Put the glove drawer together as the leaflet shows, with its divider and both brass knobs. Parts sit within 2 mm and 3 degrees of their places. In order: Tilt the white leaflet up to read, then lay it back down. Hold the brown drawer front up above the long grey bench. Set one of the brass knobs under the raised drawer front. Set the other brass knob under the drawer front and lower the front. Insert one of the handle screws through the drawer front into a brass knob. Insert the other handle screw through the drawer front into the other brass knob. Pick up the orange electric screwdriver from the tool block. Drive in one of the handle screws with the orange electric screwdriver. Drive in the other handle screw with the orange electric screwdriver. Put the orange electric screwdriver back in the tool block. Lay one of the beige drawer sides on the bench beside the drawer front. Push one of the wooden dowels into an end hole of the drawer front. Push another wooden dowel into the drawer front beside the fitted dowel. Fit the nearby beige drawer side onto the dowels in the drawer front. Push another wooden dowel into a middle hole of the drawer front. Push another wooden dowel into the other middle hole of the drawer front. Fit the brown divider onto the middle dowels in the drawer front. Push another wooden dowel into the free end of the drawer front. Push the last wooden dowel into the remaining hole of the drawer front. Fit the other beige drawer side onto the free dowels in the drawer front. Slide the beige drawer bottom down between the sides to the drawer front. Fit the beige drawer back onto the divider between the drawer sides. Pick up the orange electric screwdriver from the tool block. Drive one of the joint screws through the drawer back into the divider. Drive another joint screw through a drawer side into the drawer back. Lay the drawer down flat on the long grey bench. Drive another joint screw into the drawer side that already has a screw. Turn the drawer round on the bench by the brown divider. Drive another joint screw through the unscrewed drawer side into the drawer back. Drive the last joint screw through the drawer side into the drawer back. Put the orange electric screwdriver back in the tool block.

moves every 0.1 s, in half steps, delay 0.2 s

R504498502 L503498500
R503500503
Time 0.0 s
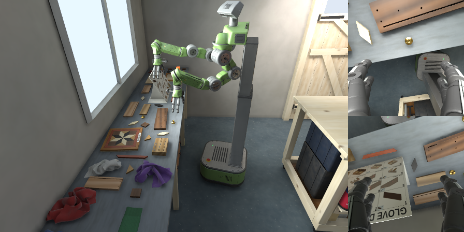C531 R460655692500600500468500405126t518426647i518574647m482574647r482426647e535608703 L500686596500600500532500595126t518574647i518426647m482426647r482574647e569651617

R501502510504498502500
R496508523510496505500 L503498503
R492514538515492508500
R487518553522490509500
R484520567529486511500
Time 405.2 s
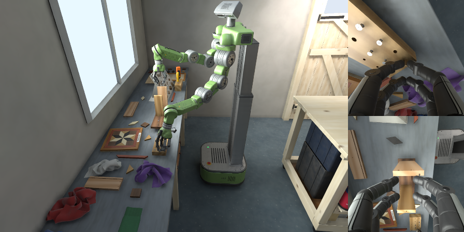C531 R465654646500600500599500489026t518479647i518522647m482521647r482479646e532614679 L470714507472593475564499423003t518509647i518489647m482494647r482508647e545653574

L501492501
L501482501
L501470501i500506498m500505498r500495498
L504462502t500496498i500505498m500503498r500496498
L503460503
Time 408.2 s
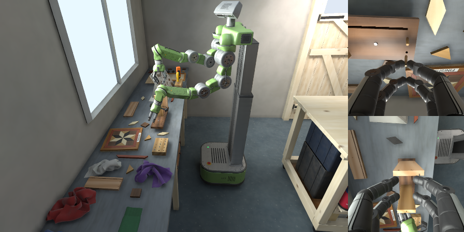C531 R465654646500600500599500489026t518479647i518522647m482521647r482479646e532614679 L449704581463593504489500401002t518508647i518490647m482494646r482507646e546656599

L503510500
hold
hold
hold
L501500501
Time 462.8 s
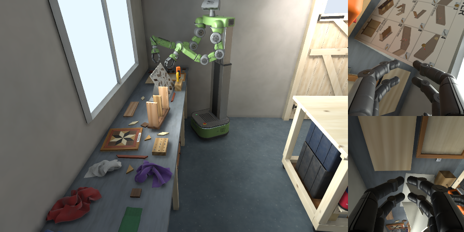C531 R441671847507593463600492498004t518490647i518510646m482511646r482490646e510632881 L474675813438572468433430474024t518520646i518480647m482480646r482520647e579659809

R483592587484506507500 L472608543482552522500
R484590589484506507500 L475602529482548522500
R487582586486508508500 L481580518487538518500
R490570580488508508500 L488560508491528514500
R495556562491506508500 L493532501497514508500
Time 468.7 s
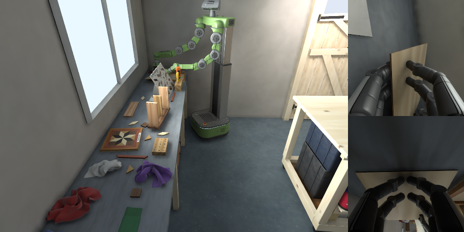C531 R433720882495582443600500492003t518490646i518509646m482510646r482490646e510652904 L444713830413549496452416523000t519506645i518492647m482491646r482507646e572670810

R507490510 L501488499t500470477i500550454
R508472523 L501478499t500470478
R508460531 L504474499
R507448537t500502499i500502501 L506470500
R508434547i500501500 L506460503m500546459
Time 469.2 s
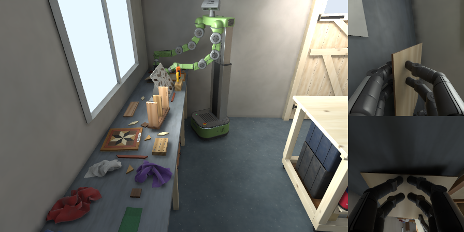C531 R433717886495582443600500492006t518488647i518510647m482510646r482490646e511652905 L444710830412548497453415523000t519504644i518492646m482493645r482506646e573670810

R508424553i500499499 L503446509
R508424555 L502436511
R507428551 L504428513
R506440541 L504424513t500469477i500548457m500545460
R505456528 L502426511
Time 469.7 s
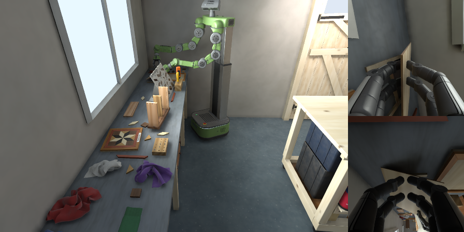C531 R434700899495582443600500491004t518490646i518510647m482510646r482490646e512646911 L445698832413549496451416523000t519505645i518494646m482494645r482506646e573668810

R505476514 L504436510t500467476i500547459m500544462r500453457
L504448507
L504472504
hold
hold
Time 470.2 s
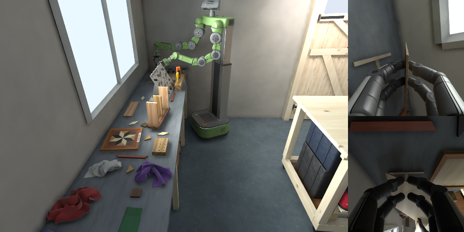C531 R435692904495582443600500492004t518490646i518510646m482510646r482490646e511641914 L445682835413549496451416524000t519506645i518494645m482494645r482506646e572664812

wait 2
R503498497
R504496493
hold
L504496499
hold
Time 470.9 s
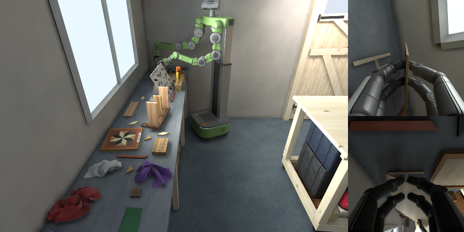C531 R435692904495582443600500492004t518490646i518510646m482510646r482490646e511641914 L445682835413549496451416524000t519506645i518494645m482494645r482506646e572664812

R504498499
R503496497t500497500i500503500m500503500r500498500
R500474492t500492500i500508500m500509500r500492500
R498444480500498497500t500487500i500514500m500514500r500487500 L503498497
R497420459t500484500i500517500m500517500r500483500 Lt500467475i500546459m500544463r500453456
R499410441t500483500i500518500m500518500r500482500 L503494497
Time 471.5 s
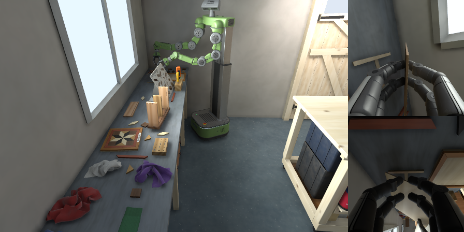C531 R435691903495582443600500492010t518486646i518513646m482513646r482487646e511640913 L445682835413549496451416524000t519506645i518494645m482494645r482506646e572664812

R504410422t500483500i500518500m500519500r500481500 L499472490500492497500
R506412410499500501500t500482500i500519500m500519500r500481500 L494442481497482494500
R508420410499500501500t500482500i500519500m500519500r500481500 L487410471495474489500
R507428420t500482500i500519500m500518500r500481500 L483394461495470483500
R505442438500500500500m500513500 L480384447498472477500e420420517
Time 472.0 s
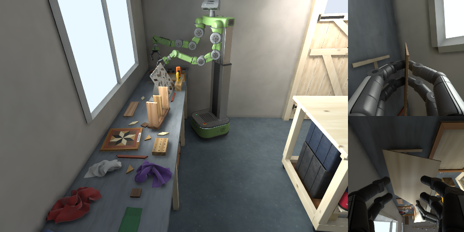C531 R434669887496582443600499492063t518460647i518539647m482539647r482461647e511631906 L444677833415551491448417522000t519506645i518494645m482494645r482506646e569661813

R504458455 L484386433499478473500e418414506
R505476473e496498490 L491392418502488470500
Re497506497 L500404404505498470500e461442485
L510416394505506473500
L518422387506514475500
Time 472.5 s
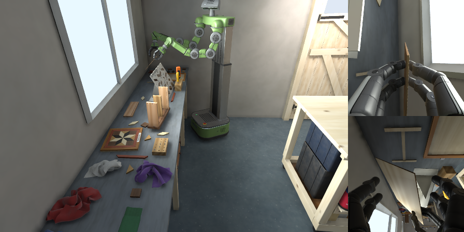C531 R435656872496583444600500492099t518442647i518557647m482558647r482442647e512625900 L440650818431567473429431511000t519506645i518494645m482494645r482506646e551641815

L525426383506518478500
L529436382505520479500
L529440391503520480500i500546460m500544464r500452455
L529444402502520482500
L525456422502516484500
